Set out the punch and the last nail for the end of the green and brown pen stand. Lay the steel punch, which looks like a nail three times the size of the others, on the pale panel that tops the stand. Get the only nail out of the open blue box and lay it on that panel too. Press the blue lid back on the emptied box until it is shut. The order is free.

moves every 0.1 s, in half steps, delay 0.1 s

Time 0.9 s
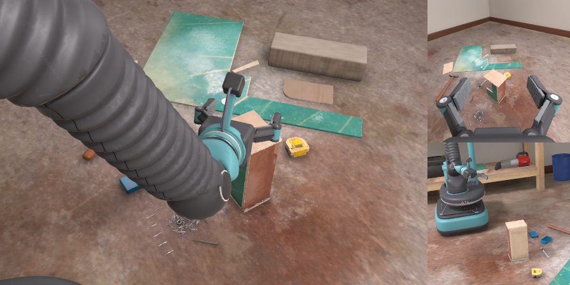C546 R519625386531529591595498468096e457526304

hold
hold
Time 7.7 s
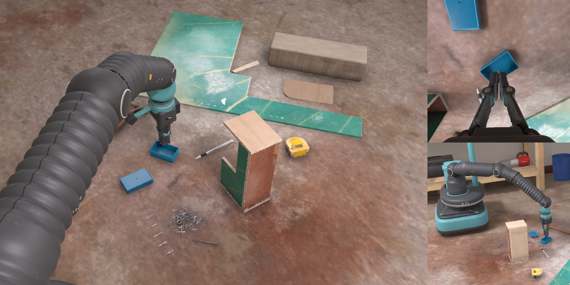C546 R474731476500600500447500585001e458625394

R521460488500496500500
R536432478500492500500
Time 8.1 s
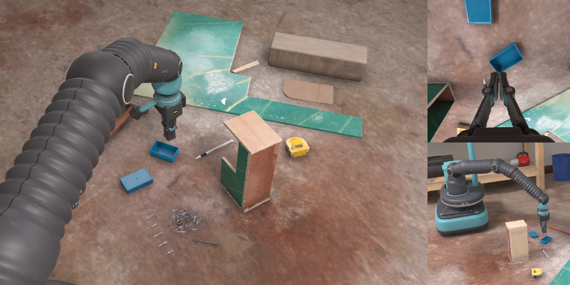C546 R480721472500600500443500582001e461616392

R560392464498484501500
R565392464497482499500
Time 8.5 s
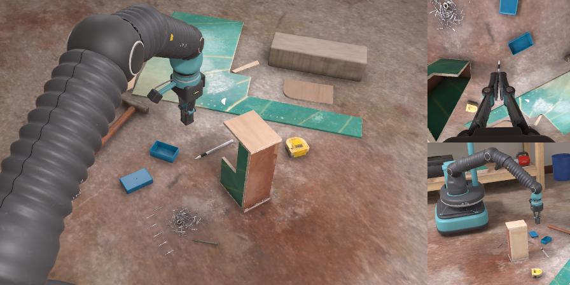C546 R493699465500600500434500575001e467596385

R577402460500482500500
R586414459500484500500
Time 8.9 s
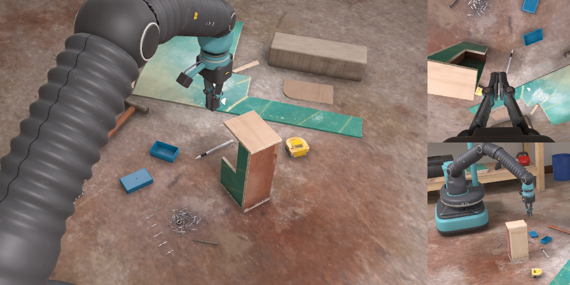C546 R510679456500600501425499567001e474582376

R603494463499488498500
R574526474
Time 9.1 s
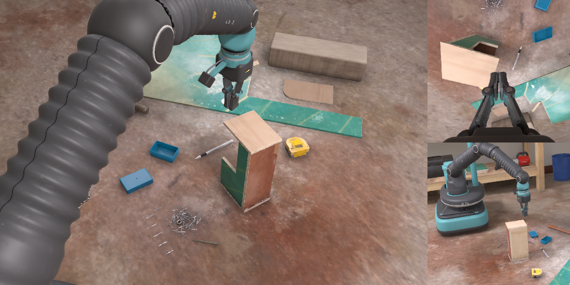C546 R521676452500600500422500563001e479581373

R540540488500498500500
R514540496
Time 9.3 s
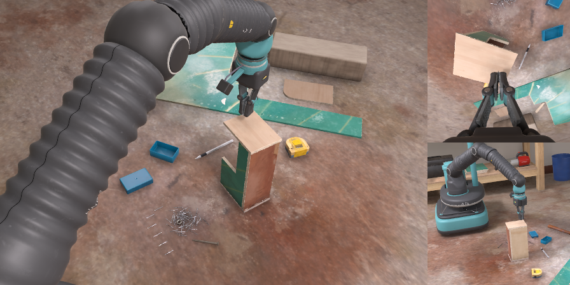C546 R528680450500600500421500561001e484583372

R503524498500500500510
R500512500500500500504
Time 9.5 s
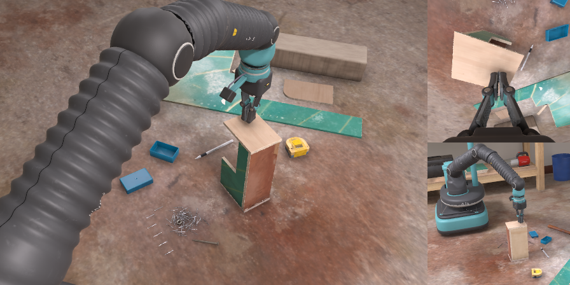C546 R529683449500600500421500561001e485586373

R500504500
hold
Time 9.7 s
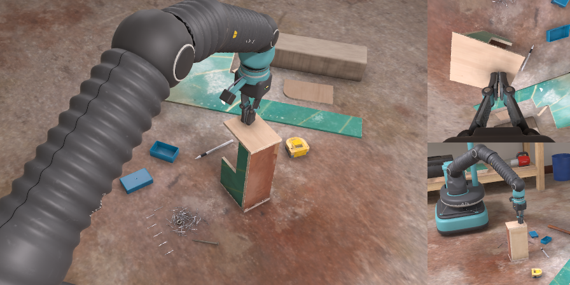C546 R529684449500600500421500561005e485587373

hold
hold
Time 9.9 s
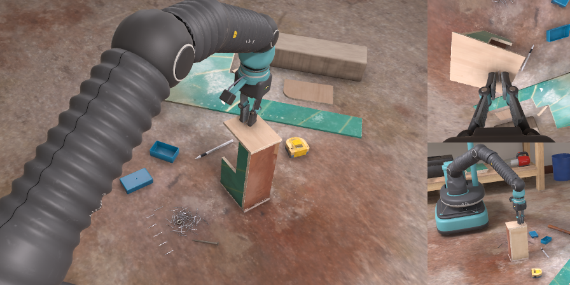C546 R529684449500600500421500561010e485586373

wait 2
R500480500
R497458495499498498516
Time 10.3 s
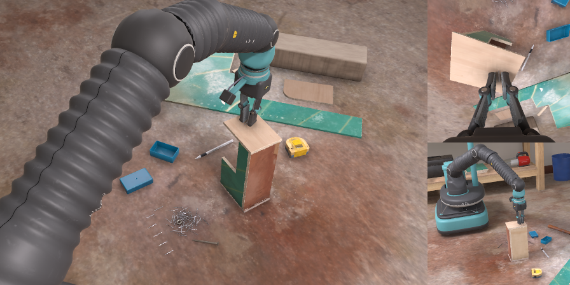C546 R529684449500600500421500561010e485586373

R483438475496490493500
R468436449488480489500
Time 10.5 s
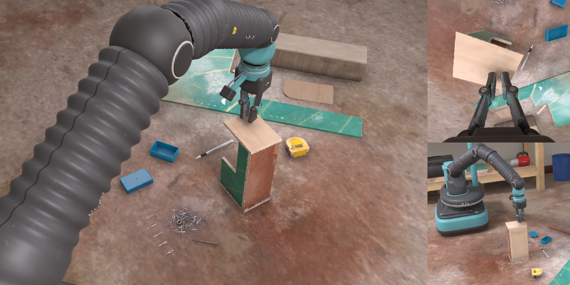C546 R529680449500600500421500561010e485584372

R455454426477468484500
R445484414469460480500
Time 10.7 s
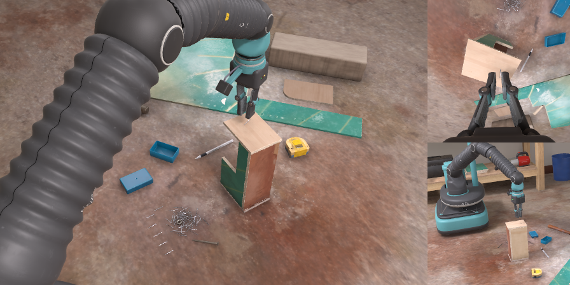C546 R526673444504600497417505555010e481576369

R446512416465454480500
R452526429466452482500
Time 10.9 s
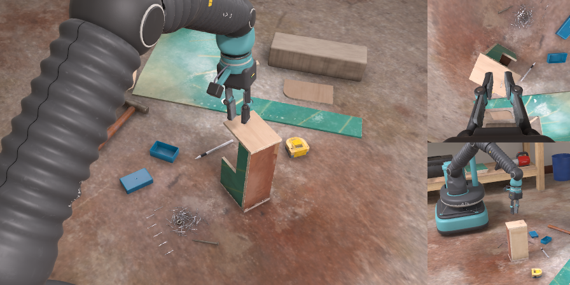C546 R520671435512598487411517542026e475568366

R460542440464450483500
R467548450464450483500
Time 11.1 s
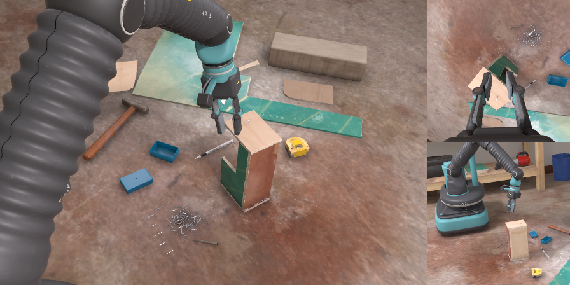C546 R515674427522595479406526523026e470565366

R469556458466450485500
R473558463468450488500
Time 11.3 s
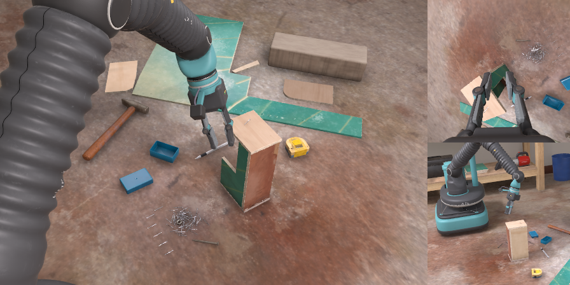C546 R512679422532590472406534502026e467566368

R476558468468448488500
R477558472469448490500
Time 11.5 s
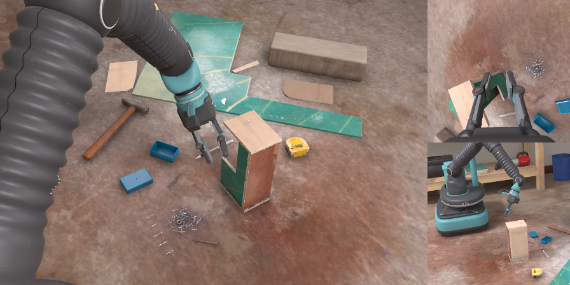C546 R509685418542585469409537480026e463568371

R478562474468448492500
R479564476468448492500
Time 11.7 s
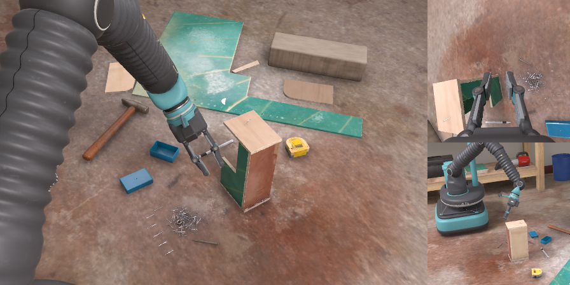C546 R506691415551580468417537459026e460571374

R480568477468448492500
R478570478468448495500
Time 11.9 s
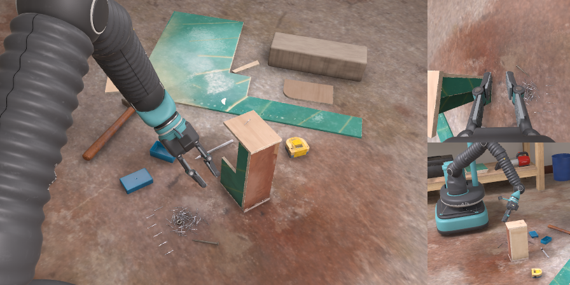C546 R504698412559575469427533440026e458575377

R478574478467448498500
R478580478467450498500
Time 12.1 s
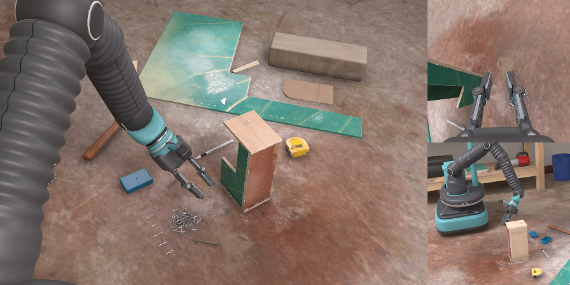C546 R502706410566570473441526423026e455580381

R477584477470454498500
R476580478472458502500
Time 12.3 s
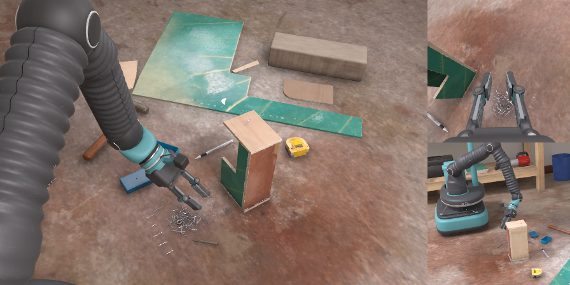C546 R500714408571566477457516411026e453586384

R482564481479468502500
R487546487487480502500
